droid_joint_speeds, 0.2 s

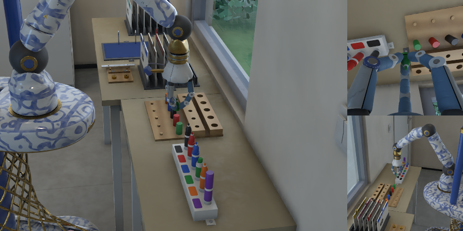R joints -27 26 -18 107 11 49 -71, 489 100 131, -1 1 -100, 27 96 1, 11, tips 0 -12 145, 12 7 146, -13 7 146. Torso joints 510. Base. Camera 758 -1243 867, -18 85 -49, 98 22 3

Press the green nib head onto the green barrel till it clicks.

[0.48, 0.10, -0.02, -0.35, -0.04, 0.27, -0.53, 1.00, 0.000, 0.000, 0.000, 0.000, 0.000, 0.000, 0.000, 0.000, 0.000, 0.000, 0.000, 0.000, 0.00]
